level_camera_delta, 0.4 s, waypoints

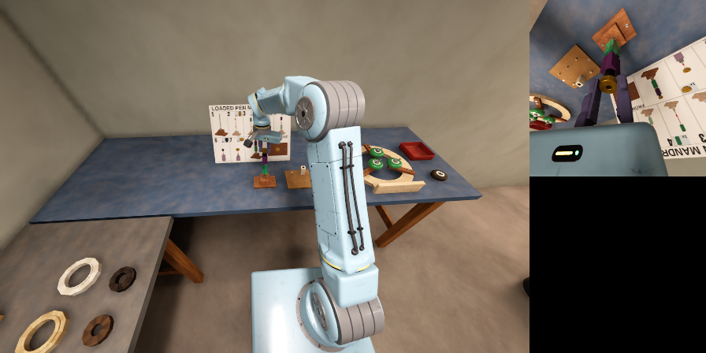R -11 470 582, 0 100 -1, -94 0 33, 23. Camera 1507, 0 74 67, 100 0 0

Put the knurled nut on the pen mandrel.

R508500508500604498477
